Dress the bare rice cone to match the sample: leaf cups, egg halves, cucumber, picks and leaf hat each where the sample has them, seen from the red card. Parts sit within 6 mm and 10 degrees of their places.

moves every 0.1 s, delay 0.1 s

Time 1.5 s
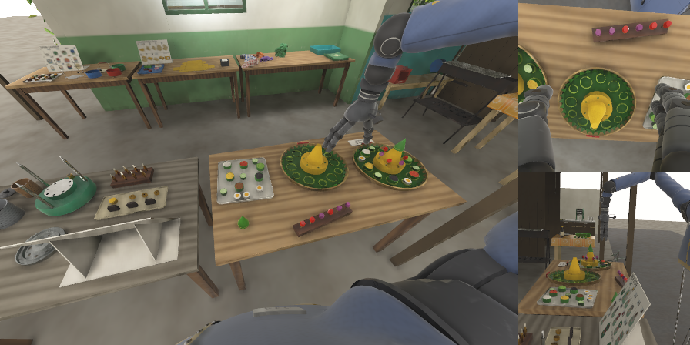C546 R589608398500600500403500477152t500408677i515590678m485590678e654484318

R499499498
hold
hold
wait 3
R500500498
R500500498500501501500
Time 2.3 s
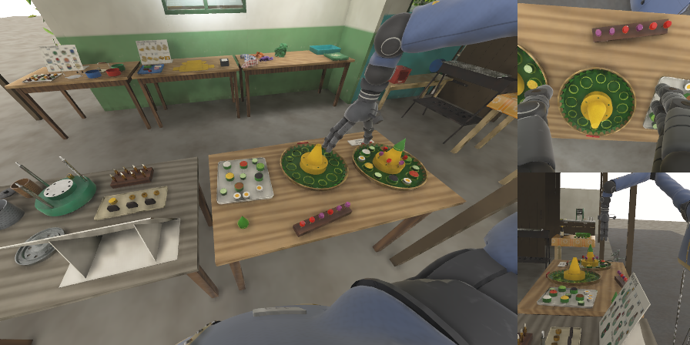C546 R589607398500600500403500477152t500408677i515590678m485590678e654484318

R501500497
R502501497500501501500
R501501497499501501500
R501501496499502502500
R502500496499502502500
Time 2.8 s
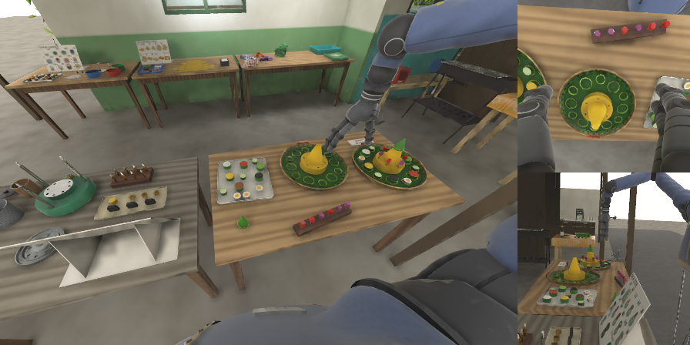C546 R590608397498600500402498479152t500408677i515590678m485590678e656486317

R504501495499502502500
R503501495499502503500
R503502495499503503500e509507492
R504502495499503503500e508506492
R503503494499503503500e510508492
